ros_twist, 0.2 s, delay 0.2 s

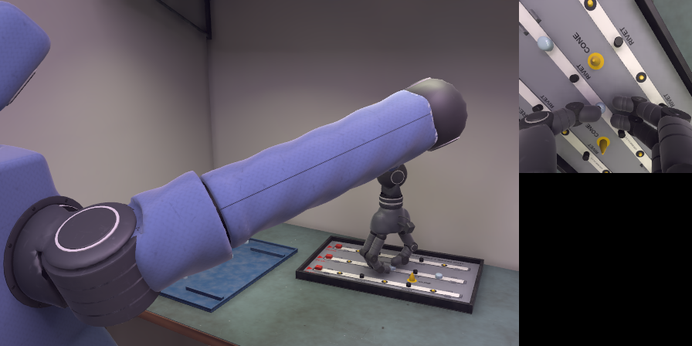R 881 -445 16, 1 -1 -100, -73 68 -1, 14, tips 0 -17 152, 15 19 160, -15 19 160. Base. Camera -410 -719 635, 86 44 -26, 44 -90 -3

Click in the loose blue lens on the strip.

twist: {linear: {x: 0.000, y: 0.000, z: 0.061}, angular: {x: 0.00, y: 0.00, z: 0.00}}
gripper: {position: 0.028}
thumb: {thumb_x: 0.000, thumb_y: -0.016, thumb_z: 0.008}
index: {index_x: 0.000, index_y: 0.000, index_z: 0.000}
middle: {middle_x: 0.000, middle_y: 0.000, middle_z: 0.000}
cmd_vel: {linear: {x: 0.000, y: 0.000}, angular: {z: 0.00}}
